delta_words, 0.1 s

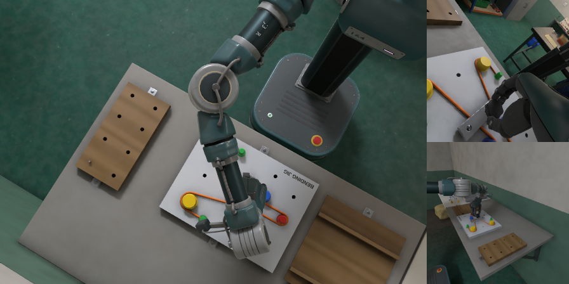R 67 1103 65, 0 100 -1, 8 1 100, 28, tips 15 25 124, 24 68 125, 6 68 125, -10 43 56, -22 42 51. Base. Camera 1184, 0 98 18, 100 0 0

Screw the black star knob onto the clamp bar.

R right 1 down 5 away 1 tipaway 0 close 15t501515496i499492498m500493498r500500500l501500500 B500500500
